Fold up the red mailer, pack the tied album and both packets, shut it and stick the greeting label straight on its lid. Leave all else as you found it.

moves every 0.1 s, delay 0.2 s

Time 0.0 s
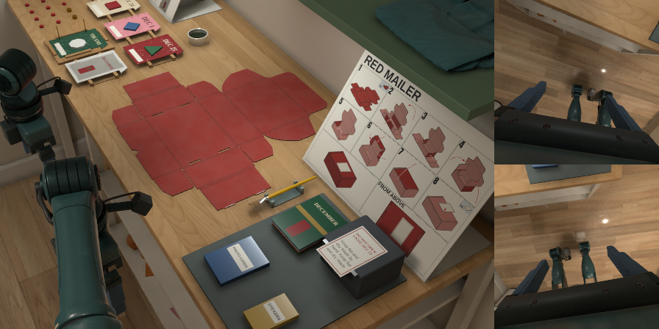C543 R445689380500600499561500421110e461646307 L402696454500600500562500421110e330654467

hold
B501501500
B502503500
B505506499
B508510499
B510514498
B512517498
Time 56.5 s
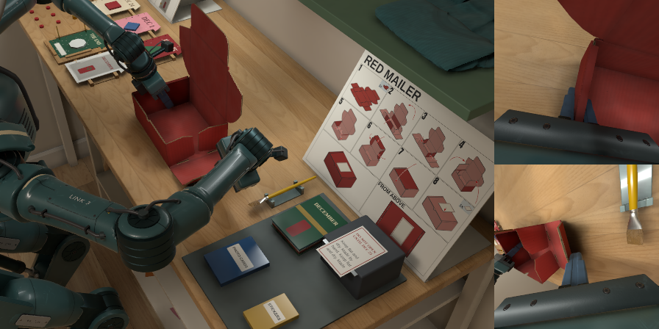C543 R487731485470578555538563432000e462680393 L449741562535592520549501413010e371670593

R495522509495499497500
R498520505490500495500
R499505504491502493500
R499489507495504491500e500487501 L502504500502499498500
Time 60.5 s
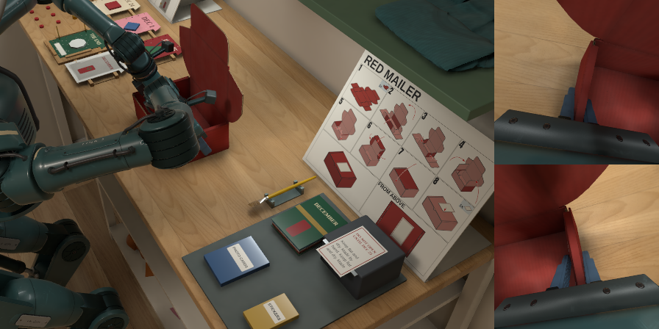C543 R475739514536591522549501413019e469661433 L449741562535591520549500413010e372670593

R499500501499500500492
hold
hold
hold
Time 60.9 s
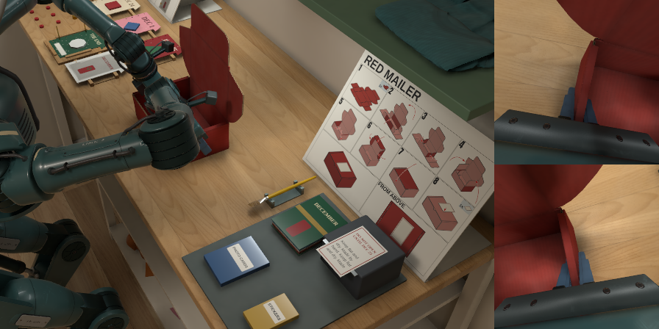C543 R475739513537591520549500413009e468661433 L449741562535592520549501413010e371670593

R498500503501499500497
hold
L501505500
hold
hold
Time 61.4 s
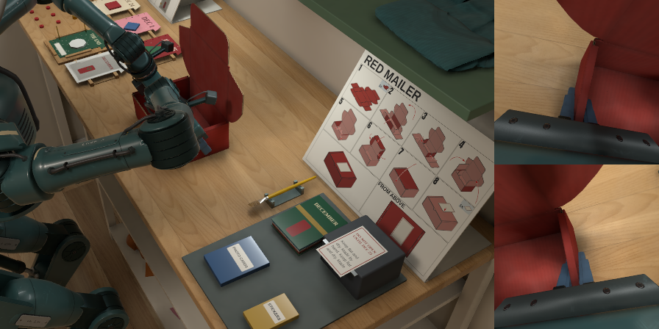C543 R475739513537591521549500413009e469661433 L449741562535592521549501413010e371670593

R498504502
R499509501
R499514501
R499518501
R499525500500500501508e502508507
R498529500
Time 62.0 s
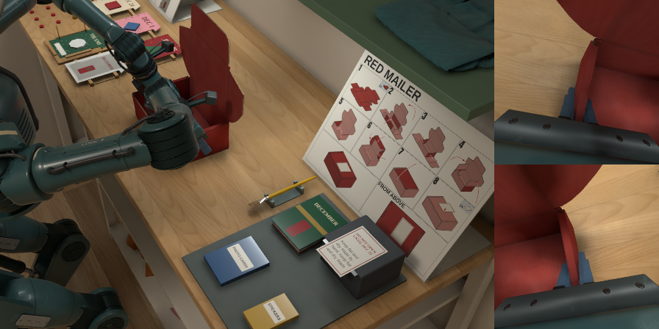C543 R475739514538590521550500413009e469662433 L449741562534592520550501413010e372670593

R499527500
hold
hold
hold
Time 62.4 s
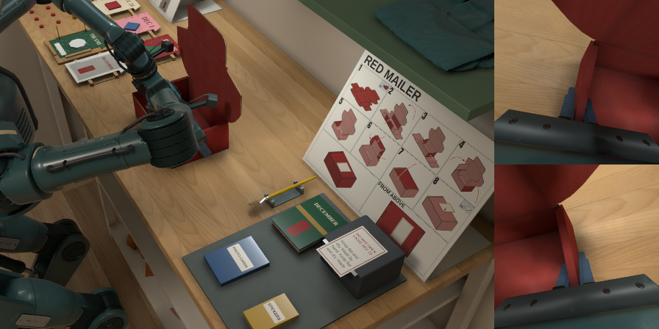C543 R475741513536591520549500413010e469662434 L449741562534592520550501413010e372670593

hold
R500511500501500498520 L502502500502501498521
R499500500501500498524 L501499500502501498525
R497491499 L498493499
R494483497 L495485497501501499529
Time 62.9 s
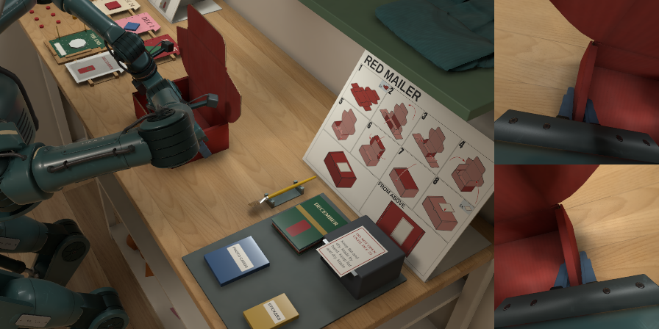C543 R474741513534592520550500413023e469662434 L449740562535591521549501413022e371670593

R488465493 L489470494500506502500
R484451486501500499500 L483458492499511507500
R492450474 L481451495499513509500
R506459462500499500540 L481451500499514510500
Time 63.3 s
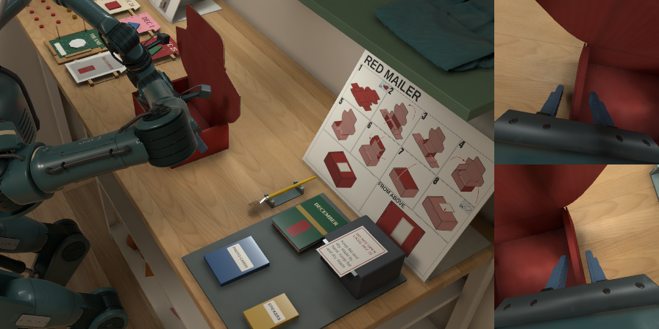C543 R470727510537591521550500413033e466655428 L445729560533593518542503409051e367664594

R522474453499498501540e488501443 L483454512498514510500
R533487451499498501540e487511443 L484456522498514510500
R543498455500499501540e488518451 L485458528498513510500
R550504460500499500540 L486458530499514511500
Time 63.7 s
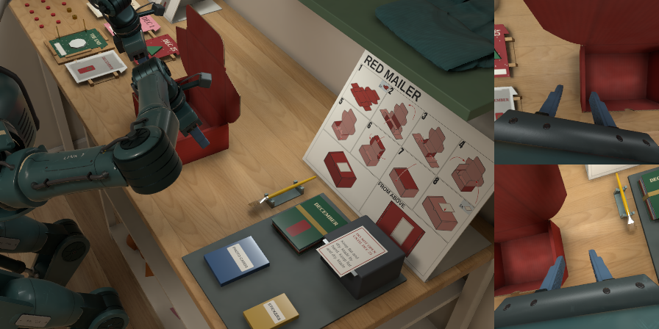C543 R478715492536591522552500414055e462655406 L437709564522597510522505403051e359657595

R553508464499498500540 L486459530499514510500e492487498
R554509465499498500537 L487462528499513509500e494487496
R555509466 L491476518499508506500
R555510466500499500500
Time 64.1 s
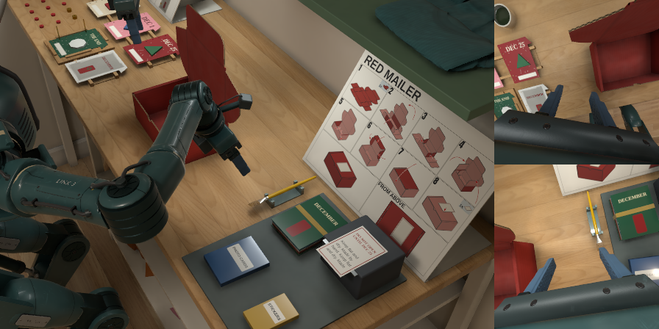C543 R500717477535591522554500416091e459663392 L431691576510599504502504400051e355652595

R555509466499498500500
R553510467e503506502
R548519472e505505506
R540527478
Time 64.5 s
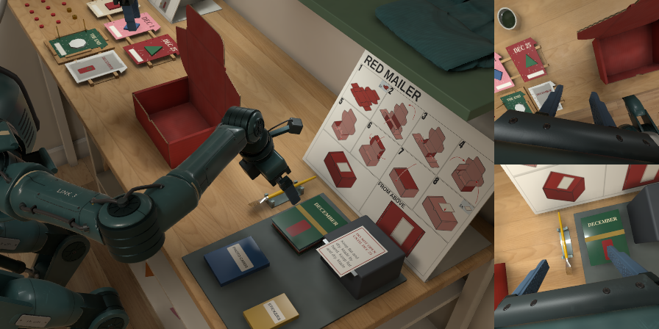C543 R523721463533591523555500417110e459668390 L430689578508600504499504400051e355651594

R525521488
R510508496500499499500 L500500500
R501500501
R499500501500500500500
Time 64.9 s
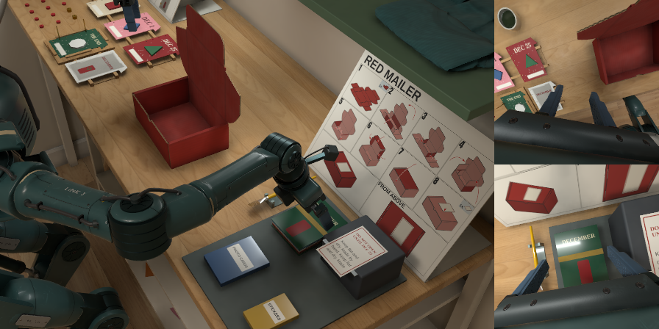C543 R534729457534591523556500417110e461670393 L430689578508600504500504400051e355651594

hold
hold
R500500500
hold
hold
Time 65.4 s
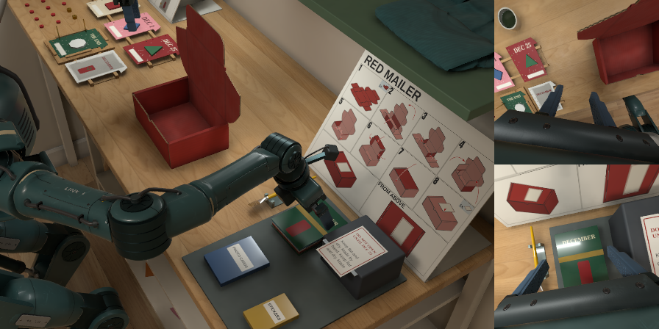C543 R534729457534591523556500417110e461670393 L430689578508600504500504400051e355651594

L499500500
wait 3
R500512497
R501524495
R501531495
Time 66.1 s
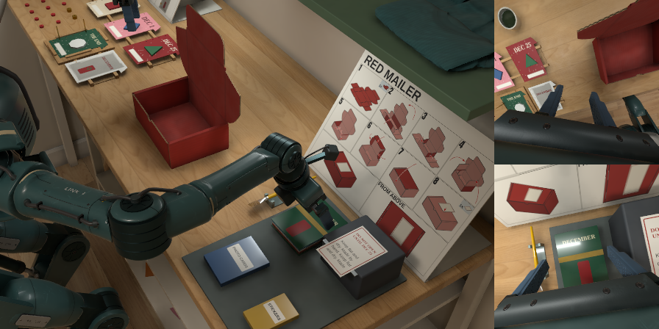C543 R534729457534591523556500417110e461671393 L430689578508600504500504400051e355651594

R501529498
R500518499
R500506500
R500501500500500500497
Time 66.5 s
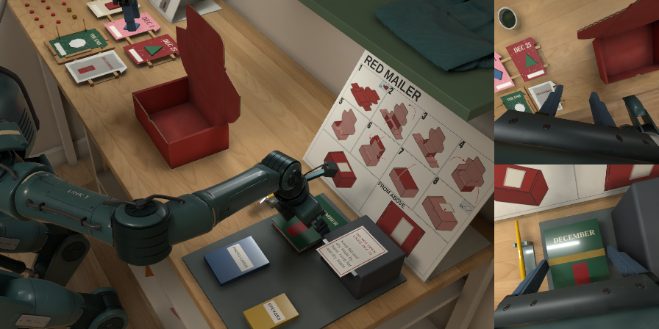C543 R535741455533591523556500417110e462674393 L430689578508600504500504400051e355651594

hold
hold
hold
hold
R500501500500500500497
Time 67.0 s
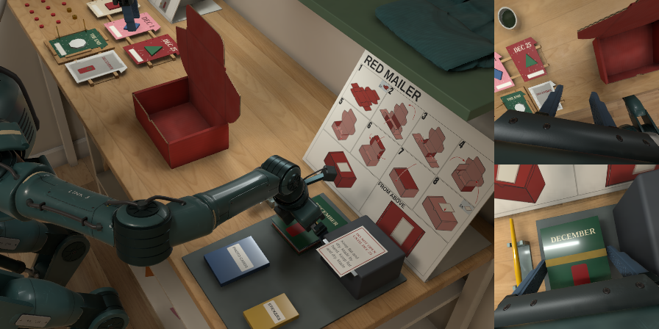C543 R535741455534591523556500417106e462674393 L430689578508600504500504400051e355651594

hold
R500501500500500500497
hold
R500501500500500500497
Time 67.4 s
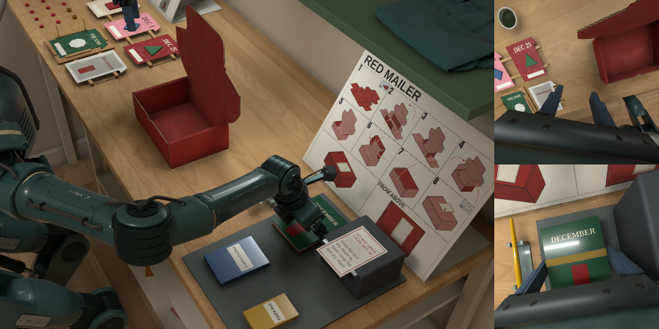C543 R535741455534591523556500417101e462674393 L430689578508600504500504400051e355651594

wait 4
R498476502
R493454505e494483495
R479450515
R463465525500501500500
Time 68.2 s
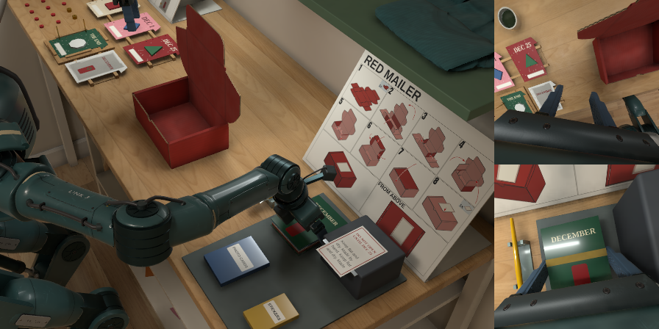C543 R534735456534591523556500417100e460671392 L430689578507600504500504400051e355651594

R454479531
R451486533500502500500
R450490534
R450490535e503487511
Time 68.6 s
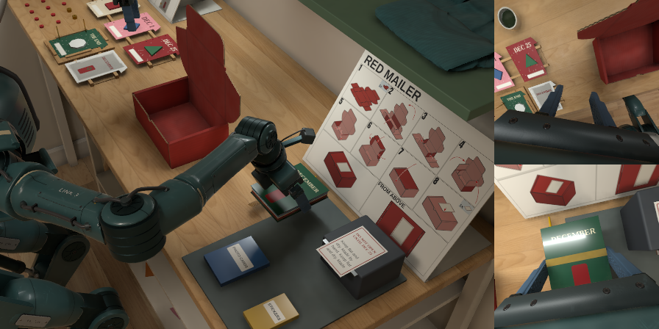C543 R518722466534591522555500416100e458667390 L430689578508600504500504400051e355651594

R449491535500501500500e504484514
R449491534e505483519
R451491535501502501500e507483526
R453491538e508480532
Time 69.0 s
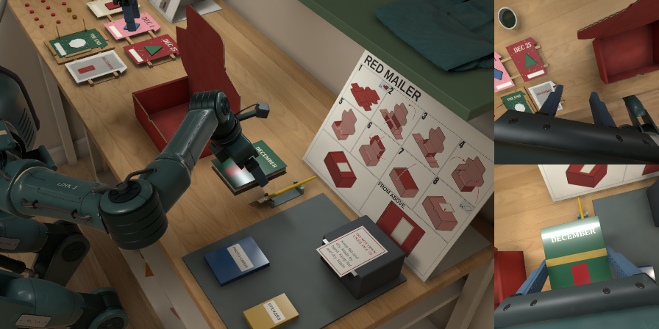C543 R496718480535591521553499415100e460661396 L430689578508600504500504400051e355651594

R458494543500501501500e509479543
R465497549500501500500e509480553
R470500553e506483560
R473500555500501500500
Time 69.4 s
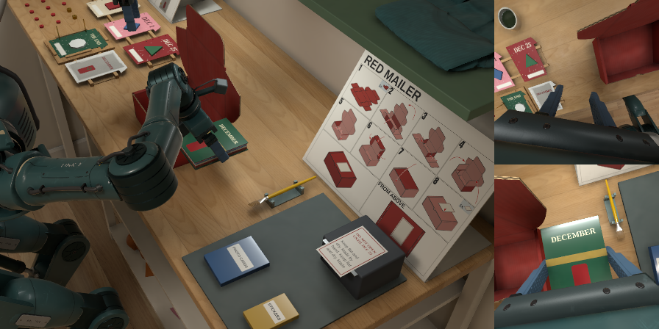C543 R477715496535591521551500414100e463652414 L430689577508600504500504400051e355651594

R475500556
R475502556
R477509553
R481520547e492507551
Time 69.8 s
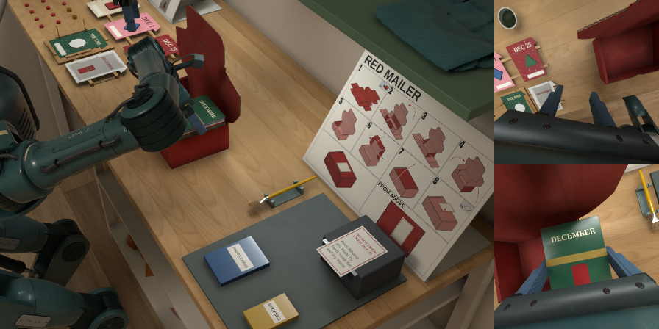C543 R466716520535591520550499413100e463648441 L430689578508600504500504400051e355651594

R490537531e496515538
R498549515
R503544504
R503529501
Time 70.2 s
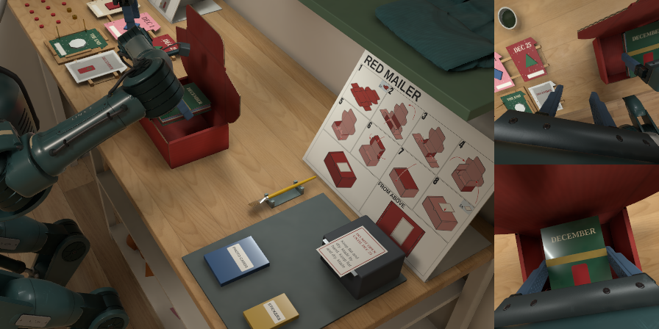C543 R458727536535591519550499413100e461654458 L430689578508600504500504400051e355651594

R501520500
R501518499
R501512499
hold
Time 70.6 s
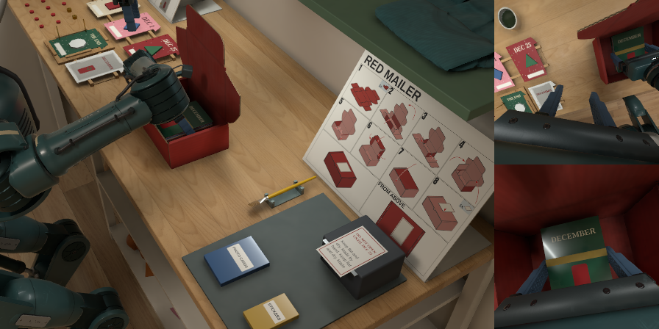C543 R459740537535591520550500413100e462660460 L430689578508600504500504400051e355651594

R500499500
hold
R500500500500500500510
hold
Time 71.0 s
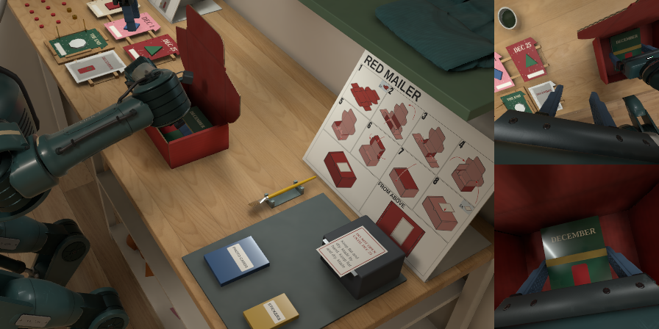C543 R459742537535591520550500413100e462661461 L430689578508600504500504400051e355651594

hold
hold
R500495500
R498473499
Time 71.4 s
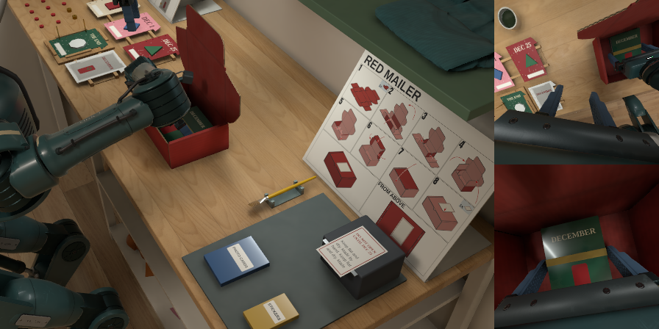C543 R459742537535591520550500413110e462661460 L430689578508600504500504400051e355651594

R497450496
R499440488500500501500
R504446478499500503500e498473468
R513465462497500505500
